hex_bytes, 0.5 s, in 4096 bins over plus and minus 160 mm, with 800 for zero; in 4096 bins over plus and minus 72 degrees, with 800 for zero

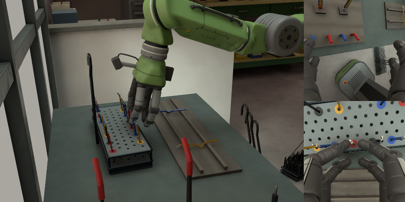R -40 329 720, -25 97 -7, -21 1 98, 12, tips 18 -14 147, 18 14 147, -18 14 146, -18 -14 146. L 294 254 365, -49 81 33, -7 -41 91, 126, tips 18 74 147, 18 -74 147, -18 -74 147, -18 74 147. Base. Camera 394, -1 37 93, 100 3 0

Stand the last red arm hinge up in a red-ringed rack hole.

5F780842B7FA9707DFC0380076A8008008968008008958008007628017FC8047FB800800800000800800800800800800800800800800800800800800800
